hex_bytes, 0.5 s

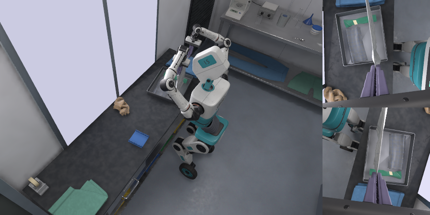R 317 1264 1610, -11 99 -10, -91 -6 42, 2. L 217 1258 1380, 0 99 15, 92 6 -40, 2. Base. Camera 1639, 4 78 62, 100 -6 0

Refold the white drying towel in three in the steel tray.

7A071C86E8987F57FEFB38358E98A17717F8817F6C800800800
